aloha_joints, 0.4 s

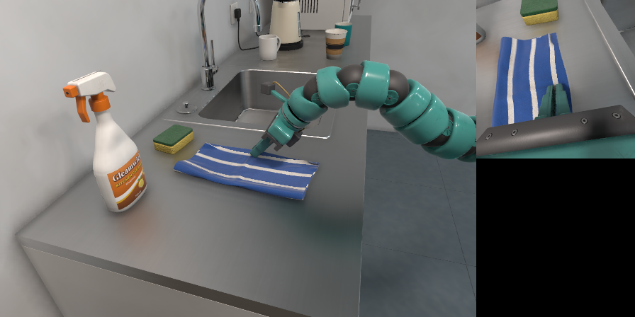R joints 9 17 -25 18 -44 -30 8, 829 -23 928, 64 -2 -77, -4 -100 0, 5. Torso joints 613. Camera 629 625 1350, 30 -78 -55, -94 -33 -5
[0.164, 0.302, -0.441, 0.317, -0.774, -0.522, 0.135, 0.05, 0.613]

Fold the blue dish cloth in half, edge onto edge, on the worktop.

[0.165, 0.302, -0.440, 0.317, -0.772, -0.522, 0.135, 0.02, 0.613]
